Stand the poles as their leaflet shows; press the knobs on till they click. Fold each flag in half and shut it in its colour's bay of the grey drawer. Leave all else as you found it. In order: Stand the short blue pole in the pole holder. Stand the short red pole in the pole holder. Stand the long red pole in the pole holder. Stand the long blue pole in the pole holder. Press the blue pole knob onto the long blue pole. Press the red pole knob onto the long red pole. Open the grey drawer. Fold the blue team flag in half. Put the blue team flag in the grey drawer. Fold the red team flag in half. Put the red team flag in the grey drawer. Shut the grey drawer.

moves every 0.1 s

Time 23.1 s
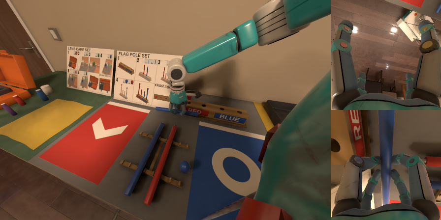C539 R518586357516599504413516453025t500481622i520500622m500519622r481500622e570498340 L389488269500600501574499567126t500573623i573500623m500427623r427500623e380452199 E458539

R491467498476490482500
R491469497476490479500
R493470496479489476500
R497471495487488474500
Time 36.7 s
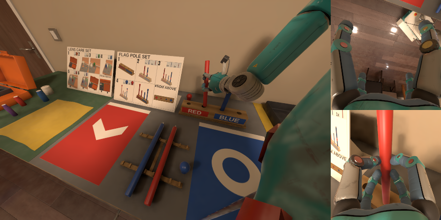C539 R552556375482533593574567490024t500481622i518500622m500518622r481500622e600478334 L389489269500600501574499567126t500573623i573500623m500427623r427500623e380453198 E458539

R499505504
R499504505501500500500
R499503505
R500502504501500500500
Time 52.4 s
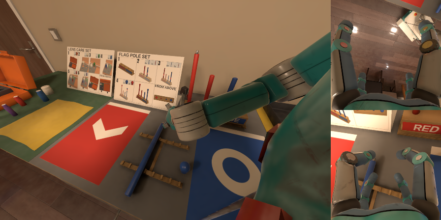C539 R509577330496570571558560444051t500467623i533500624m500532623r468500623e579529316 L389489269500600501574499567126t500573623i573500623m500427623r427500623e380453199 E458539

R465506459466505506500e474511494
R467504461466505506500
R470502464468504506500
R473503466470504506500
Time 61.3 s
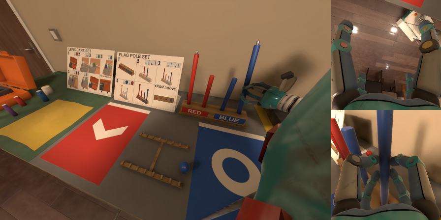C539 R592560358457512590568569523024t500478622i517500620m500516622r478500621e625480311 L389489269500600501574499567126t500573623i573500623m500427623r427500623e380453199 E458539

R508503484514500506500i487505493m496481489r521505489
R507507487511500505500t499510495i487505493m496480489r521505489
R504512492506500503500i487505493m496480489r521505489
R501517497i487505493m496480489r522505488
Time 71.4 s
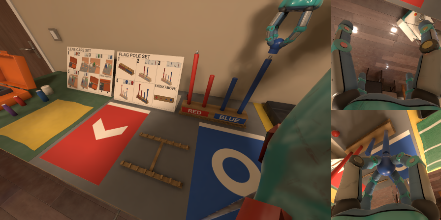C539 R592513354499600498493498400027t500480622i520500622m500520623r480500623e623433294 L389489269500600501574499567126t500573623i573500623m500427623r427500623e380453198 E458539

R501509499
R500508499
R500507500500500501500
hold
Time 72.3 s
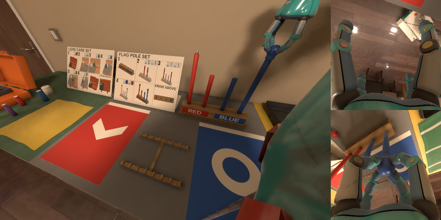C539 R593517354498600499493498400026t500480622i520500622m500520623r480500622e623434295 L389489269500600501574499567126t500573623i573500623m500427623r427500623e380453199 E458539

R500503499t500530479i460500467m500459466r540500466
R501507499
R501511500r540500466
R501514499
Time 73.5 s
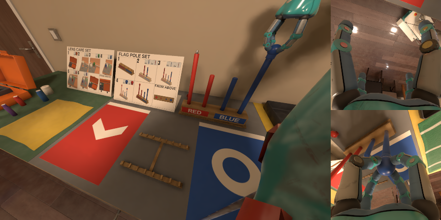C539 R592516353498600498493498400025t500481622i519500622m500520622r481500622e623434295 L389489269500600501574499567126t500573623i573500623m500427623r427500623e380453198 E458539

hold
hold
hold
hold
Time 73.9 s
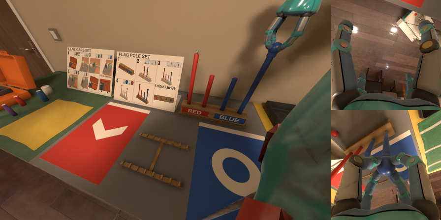C539 R592516353498600498493498400025t500481622i519500622m500520622r481500622e623433295 L389489269500600501574499567126t500573623i573500623m500427623r427500623e380453198 E458539

hold
hold
hold
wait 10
R500503499
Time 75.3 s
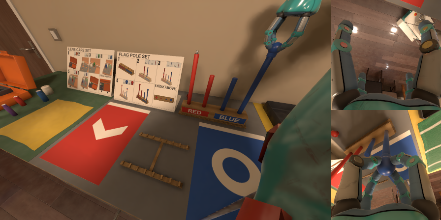C539 R592516354498600499493498400025t500481622i519500622m500520622r481500622e623433295 L389489269500600501574499567126t500573623i573500623m500427623r427500623e380453199 E458539

R500507499t500523486i467500478m500466477r533500477
R501506499t500508496i487500494m500487494r513500494
Rt500499500i501500500m500501500r499500500
Rt500498500i502500500m500502500r498500500
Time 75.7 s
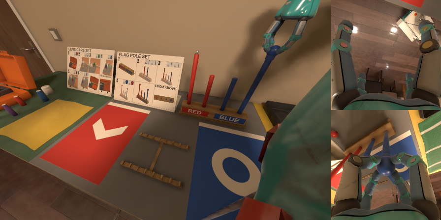C539 R593518353498600498493498400029t500479622i521500622m500522623r479500623e623434296 L389489269500600501574499567126t500573623i573500623m500427623r427500623e380453199 E458539

Rt500498500
hold
R500497500t500496500i503500500m500504500r496500500
R500484500t500488501i511500501m500512500r488500500
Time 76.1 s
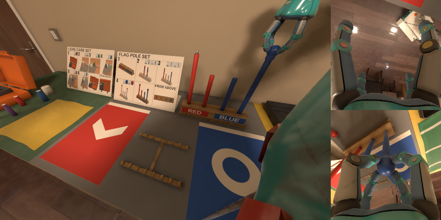C539 R592517353498600498493498400035t500476622i523500622m500524623r476500623e623434295 L389489269500600501574499567126t500573623i573500623m500427623r427500623e380453199 E458539

R499472503500501500500i513500501r488500500
R488476518500506501500t500492501i509500501m500508501r491500501
R475490536500512502500m500503500r496500500
R466509546499519504500r499500500
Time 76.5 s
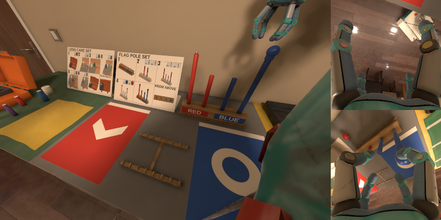C539 R585510364496600499481498402054t500466623i534500623m500534623r466500623e621435301 L389489269500600501574499567126t500573623i573500623m500427623r427500623e380453199 E458539

R463524547500524505500
R463535541501527505500
R465542535501527505500
R467547531501526506500
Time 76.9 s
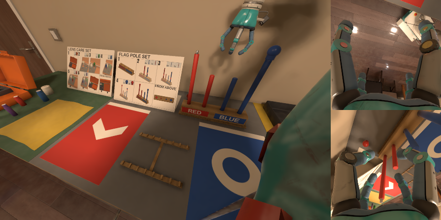C539 R571523380489599501449495414054t500466623i534500623m500533623r466500623e612446321 L389489269500600501574499567126t500573623i573500623m500427623r427500623e380453199 E458539

R468551529502525506500
R470553527503524505500e473530530
R471554524503523504500e470532528
R472555522503521503500e469535524
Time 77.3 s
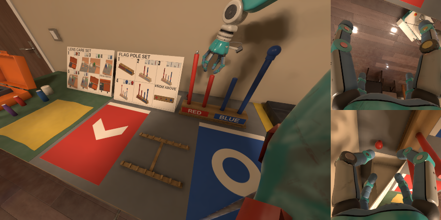C539 R558547392484598509423493437054t500466623i534500623m500533623r466500623e601459334 L389489269500600501574499567126t500573623i573500623m500427623r427500623e380453198 E458539

R474557520502518503500e466539521
R476557518502514502500
R478554516502509501500
R483547511501504501500
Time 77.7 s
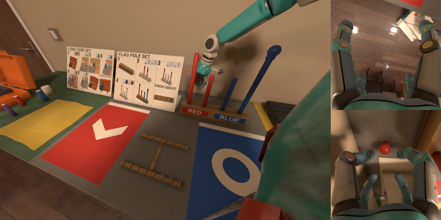C539 R546574401483598515411492455054t500466623i534500623m500533623r466500623e586477341 L389489269500600501574499567126t500573623i573500623m500427623r427500623e381453198 E458539

R488538508
R494521504
R498506501
hold
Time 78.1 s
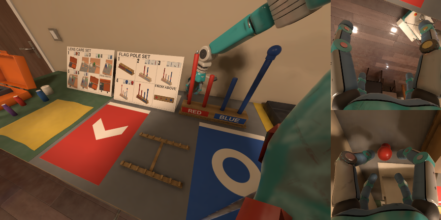C539 R543583403483597515411491455054t500466623i534500623m500533623r466500623e578488341 L389489269500600501574499567126t500573623i573500623m500427623r427500623e381453198 E458539

hold
hold
hold
R500508503500501499500t500502500i497500500m500497500r502500500
R498518505t500508498i489500497m500489498r510500498
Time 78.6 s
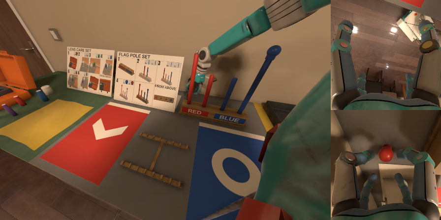C539 R544584404484597515411492456053t500466623i533500623m500533623r466500623e577489342 L389489269500600501574499567126t500573623i573500623m500427623r427500623e380453199 E458539

R497523504500500499500t500505500i495500500m500496500r504500500
R497520504t500502500i499500500m500499500
R497516502t500507498i490500497m500490497r510500497
R498512501t500500501i500500501m500500501r500500501
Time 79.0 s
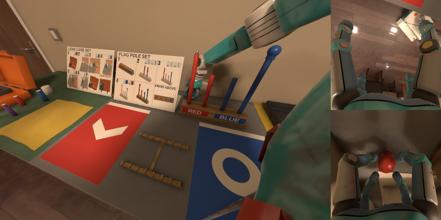C539 R542594405484598515411493456037t500474622i525500622m500525622r475500621e568500340 L389489269500600501574499567126t500573623i573500623m500427623r427500623e380453198 E458539

R500506500t500505499i492500498m500492498r507500498
Rt500497501i505500502m500505502r496500502
hold
Rt500502501i499500502m500499502r501500502
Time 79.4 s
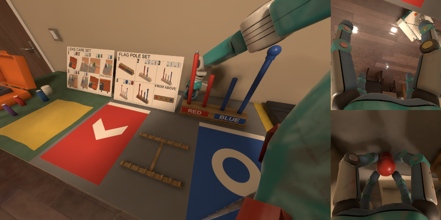C539 R542595405484598515411493456040t500473623i526500623m500527623r473500623e565502339 L389489269500600501574499567126t500573623i573500623m500427623r427500623e380453198 E458539

Ri496500501
Ri495500500m500495500r505500500
Rt500505500i494500500m500494500r506500500
Rt500505500i494500500m500494500r506500500
Rt500501499i498500499m500498499r502500499
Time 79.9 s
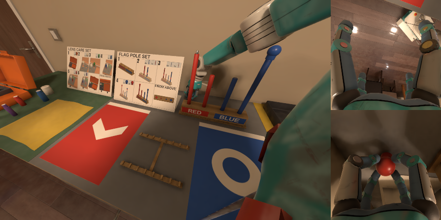C539 R542595405485598515411493456032t500477624i522500624m500523624r477500624e565502339 L389489269500600501574499567126t500573623i573500623m500427623r427500623e380453198 E458539

R500499499t500509496i486500493m500486493r514500493
Rt500517491i475500485m500474485r525500485
Rt500522487i468500479m500468479r532500479
Ri469500481m500469481r531500481
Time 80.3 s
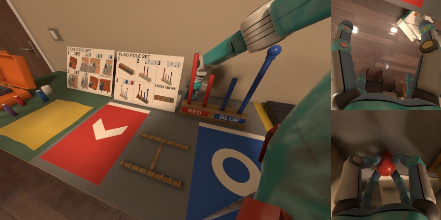C539 R542595405484598515411493456028t500479622i520500623m500521623r479500623e565502339 L389489269500600501574499567126t500573623i573500623m500427623r427500623e380453198 E458539

Rt500521489i470500481
Rt500520489
hold
R500497499
R500488500
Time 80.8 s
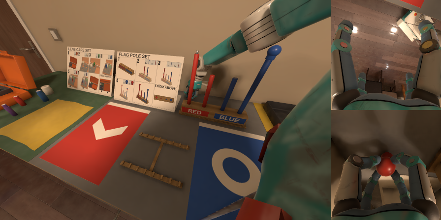C539 R542594405485598515411493456027t500479622i520500623m500520622r479500622e565502339 L389489269500600501574499567126t500573623i573500623m500427623r427500623e381453198 E458539

R501476500
R501463497499499502500e527464509
R500454495498498505500e530460507
R500446493497498507500e532459503
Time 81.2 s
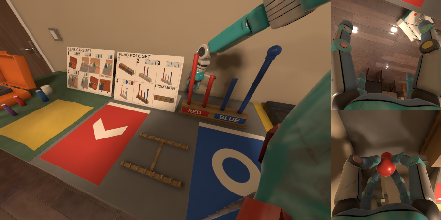C539 R541578404480597513412488454027t500479622i520500623m500520622r479500622e576489342 L389489269500600501574499567126t500573623i573500623m500427623r427500623e380453198 E458539

R499442491496500507500e531460499
R499439489497505505500e528458498
R499439487498509502500e526455495
R499439485499510499500
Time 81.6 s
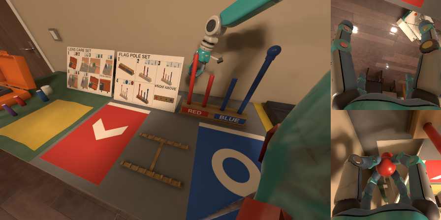C539 R541553400476596512409482463027t500479622i520500623m500520622r479500622e588470341 L389489269500600501574499567126t500573623i573500623m500427623r427500623e380453198 E458539

R499440484500509497500
R498441482501505497500
R496442480501501498500
R493443476501499498500
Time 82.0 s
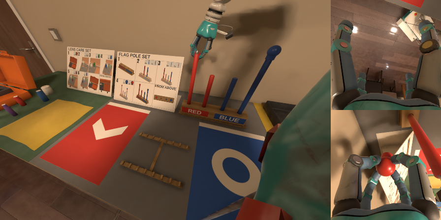C539 R539528392481597515406486468027t500479622i520500623m500520622r479500622e597455335 L389489269500600501574499567126t500573623i573500623m500427623r427500623e380453199 E458539

R491446473501498498500
R488450470501498498500
R487458468501499497500
R488476469501499497500
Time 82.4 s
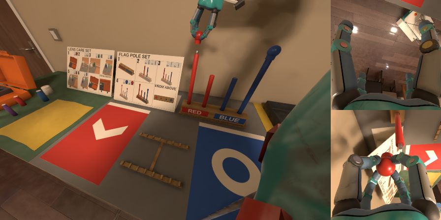C539 R534509379484597517406491466027t500479622i520500623m500520622r479500622e602448330 L389489269500600501574499567126t500573623i573500623m500427623r427500623e380453199 E458539

R490492474501500497500
R494499485
R498500494
hold
hold
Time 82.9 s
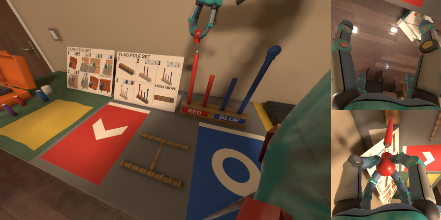C539 R532509374486598517406493466027t500479622i520500623m500520622r479500622e602447330 L389489269500600501574499567126t500573623i573500623m500427623r427500623e380453198 E458539

R505506499499498502500
R508513499497496504500t500520490i469501480
R507513499
R503510500
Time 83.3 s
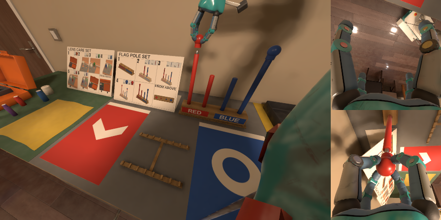C539 R534513374482597514408489463028t500479622i520500623m500520622r479500622e604448329 L389489269500600501574499567126t500573623i573500623m500427623r427500623e380453198 E458539

R500509499
R500509499
R501509499
R502511499
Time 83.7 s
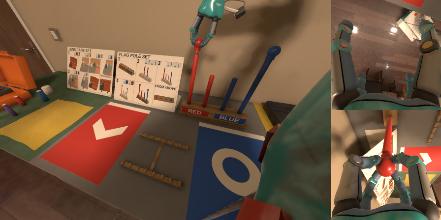C539 R534516374482597515408488463028t500479622i520500622m500521622r479500622e604448329 L389489269500600501574499567126t500573623i573500623m500427623r427500623e380453199 E458539

R502511500
Rt500521489i471500482
hold
R502510499
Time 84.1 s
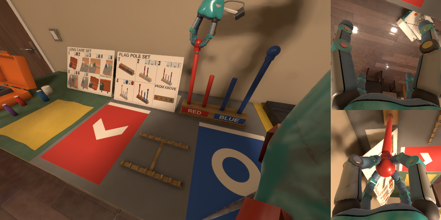C539 R533516374481597516408488463028t500479622i520500622m500521622r479500622e604448329 L389489269500600501574499567126t500573623i573500623m500427623r427500623e381453199 E458539

R502508499
R502499499
R501489500
R497482502
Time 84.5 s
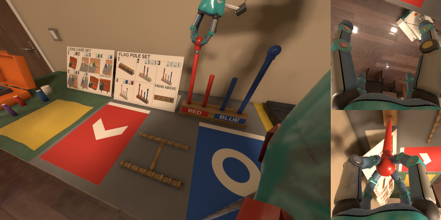C539 R533513374482597514408489463028t500479622i520500622m500520622r479500623e604448329 L389489269500600501574499567126t500573623i573500623m500427623r427500623e380453198 E458539

R494479501
R496487499
R499494500
hold
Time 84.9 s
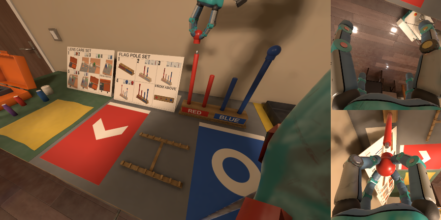C539 R532509374482597514408489463028t500479622i520500622m500520622r479500623e603447329 L389489269500600501574499567126t500573623i573500623m500427623r427500623e380453199 E458539

hold
R503505497502503500500
R506511496503505499500i470500481
R506512497
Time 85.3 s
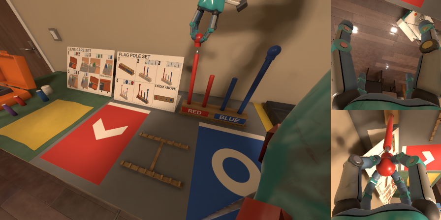C539 R533512374484597517406490467028t500479622i520500622m500520622r479500623e604447329 L389489269500600501574499567126t500573623i573500623m500427623r427500623e380453199 E458539

R503510499e499498500
R501509500
R499508500
R500508499
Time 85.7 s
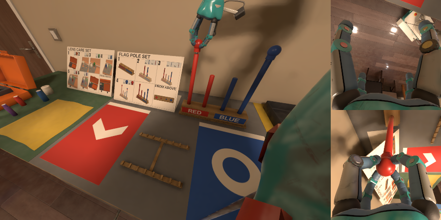C539 R534517374484597517406490467028t500479622i520500622m500520622r479500623e603447329 L389489269500600501574499567126t500573623i573500623m500427623r427500623e381453199 E458539

R501507499
hold
R501501499
hold
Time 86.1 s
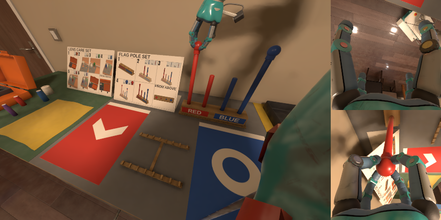C539 R534518374484597518406490467028t500479622i520500622m500520622r479500623e603448329 L389489269500600501574499567126t500573623i573500623m500427623r427500623e380453199 E458539

hold
Rt500528482i461500469m500461470r539500470
R500503499t500530480i459500466m500459467r540500467
R500507499t500530479i459500465m500459466r541500466
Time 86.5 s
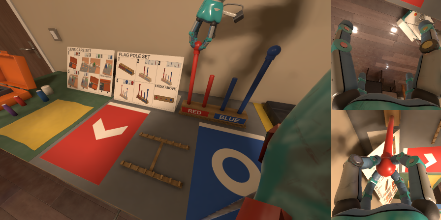C539 R533518374484597518406490467027t500480622i520500622m500520622r480500622e603448329 L389489269500600501574499567126t500573623i573500623m500427623r427500623e380453199 E458539

R501512499t500529480
R502516499
R502518499499500499500
R502518500i460500467
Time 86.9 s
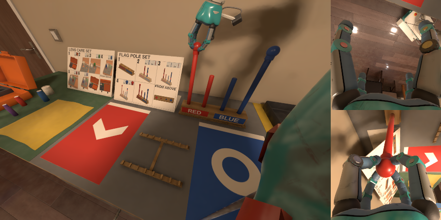C539 R533519375482596520406490467027t500480622i519500621m500520622r479500622e603448330 L389489269500600501574499567126t500573623i573500623m500427623r427500623e380453199 E458539

R503516499
R504509499
R504500499
R502494500
